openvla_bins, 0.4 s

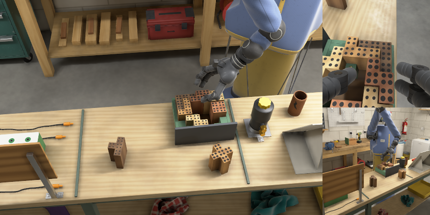R 167 -68 1476, -62 54 57, -12 -78 61, 61, tips 0 -43 176, 15 41 178, -15 41 178. Base. Camera 1258, -3 -62 -78

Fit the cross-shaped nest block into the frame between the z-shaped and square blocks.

137 165 79 137 119 53 130 128 123 128 128 133 128 128 133 128 128 128 128
